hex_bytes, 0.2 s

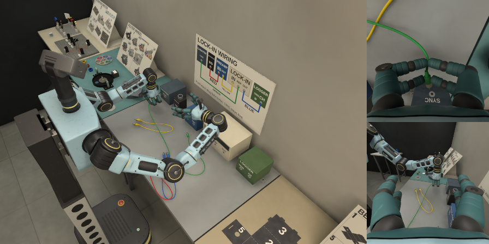R 5 891 984, -73 11 68, 68 -5 73, 112, tips 19 -66 131, 19 66 131, -19 66 131, -19 -66 131. L -191 1142 1270, 0 100 0, -66 0 75, 0, tips 19 7 109, 19 -7 108, -19 -12 108, -19 12 108. Base. Camera 1194, 0 72 70, 100 0 0

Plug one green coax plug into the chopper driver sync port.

80180180480080080000080080080080080080080080080080080080076C89388281380491EFFF800800800800800800800800800800800800800800800
